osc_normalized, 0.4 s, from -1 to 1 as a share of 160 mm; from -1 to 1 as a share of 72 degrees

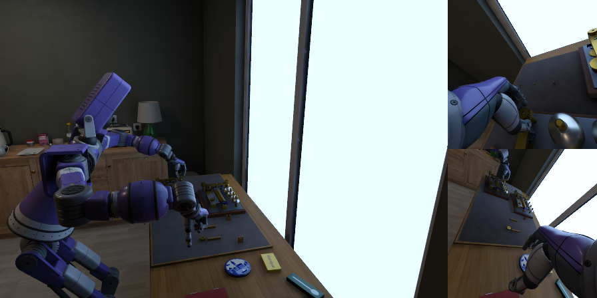R 471 -430 206, 0 0 -100, 54 84 0, 47, tips 15 4 124, 15 89 126, 7 43 74, -10 40 66. L 525 458 96, 3 3 -100, -77 -64 -4, 29, tips 15 -25 124, 24 -69 126, 7 -69 126, -10 -40 66. Base. Camera 341 -1270 748, 26 93 -27, 96 -27 0

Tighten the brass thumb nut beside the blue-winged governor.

[0.000, 0.000, 0.000, 0.000, 0.000, 0.000, 0.02, 0.000, 0.000, 0.000, 0.000, 0.000, 0.000, 0.000, 0.000, 0.000, 0.000, 0.000, 0.000, 0.003, 0.005, 0.000, -0.021, -0.020, 0.633, 0.39, 0.000, 0.000, 0.000, 0.000, 0.000, 0.000, 0.000, 0.000, 0.000, 0.000, 0.000, 0.000, 0.000, 0.000, 0.000]
